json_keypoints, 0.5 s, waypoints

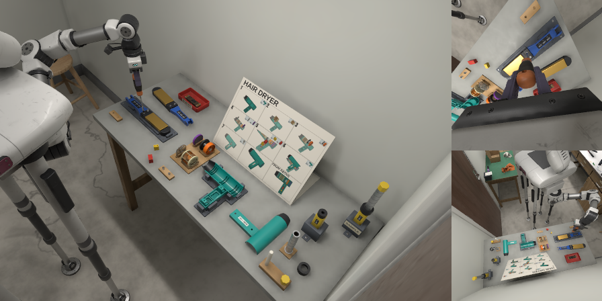R 650 -23 210, 1 -1 -100, 70 72 0, 31. Base. Camera -141 -793 1021, 60 27 -75, 48 -87 7
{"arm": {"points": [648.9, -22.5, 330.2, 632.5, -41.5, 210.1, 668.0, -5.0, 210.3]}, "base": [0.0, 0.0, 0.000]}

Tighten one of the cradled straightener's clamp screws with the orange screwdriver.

{"arm": {"points": [649.3, -24.5, 336.0, 640.8, -42.8, 215.9, 659.5, -5.9, 216.1]}, "base": [0.0, -0.1, 0.000]}
